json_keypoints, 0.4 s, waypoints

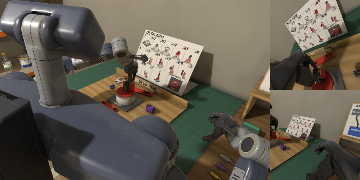R 383 -331 150, 29 53 -79, 95 -3 33, 68, tips 15 5 124, 24 89 125, 6 88 125, -10 40 66, -22 39 59. L 576 74 143, 0 1 -100, -100 -8 0, 4, tips 15 -35 124, 16 -64 124, 6 -44 69, -10 -41 61, -22 -40 55. Base. Camera -221 -310 657, 76 35 -55, 43 -90 3
{"right": {"points": [348.2, -395.2, 245.0, 341.4, -329.9, 135.3, 424.5, -332.6, 163.9], "thumb": [15.2, 5.3, 124.0], "index": [24.2, 88.5, 125.5], "middle": [6.3, 88.0, 125.2], "ring": [-9.9, 40.2, 66.0], "little": [-21.6, 39.3, 59.2]}, "left": {"points": [576.5, 72.3, 262.6, 564.0, 72.8, 142.7, 587.9, 74.6, 142.6], "thumb": [15.2, -34.6, 123.5], "index": [15.7, -63.7, 124.3], "middle": [6.3, -43.5, 68.7], "ring": [-9.9, -40.9, 61.1], "little": [-21.5, -39.9, 55.3]}, "base": [0.0, 0.0, 0.000]}

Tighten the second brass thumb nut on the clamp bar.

{"right": {"points": [347.5, -392.7, 245.9, 340.7, -327.5, 136.1, 424.0, -330.1, 164.8], "thumb": [15.4, 5.5, 124.0], "index": [24.2, 88.7, 125.5], "middle": [6.3, 87.9, 125.2], "ring": [-9.9, 40.3, 66.0], "little": [-21.2, 39.1, 58.6]}, "left": {"points": [575.3, 74.8, 263.0, 568.2, 83.4, 143.1, 582.8, 69.7, 142.9], "thumb": [17.4, -49.7, 118.3], "index": [17.7, -51.0, 119.9], "middle": [6.4, -43.5, 64.1], "ring": [-10.0, -41.8, 56.7], "little": [-21.1, -40.5, 52.4]}, "base": [0.1, 0.0, 0.000]}
